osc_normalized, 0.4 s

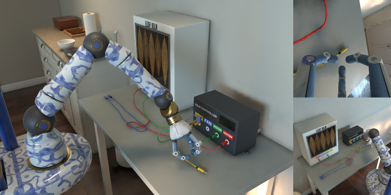R 548 -274 52, 17 -57 -80, -70 -64 31, 22, tips 0 -19 133, 16 9 133, -17 10 133. Base. Camera -9 -946 758, 42 78 -46, 87 -50 -5

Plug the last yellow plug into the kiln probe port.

[0.028, -0.105, -0.095, -0.001, 0.000, -0.094, 0.68, 0.000, 0.000, 0.000, 0.000, 0.000, 0.000, 0.000, 0.000, 0.000, 0.000, 0.000, 0.000]
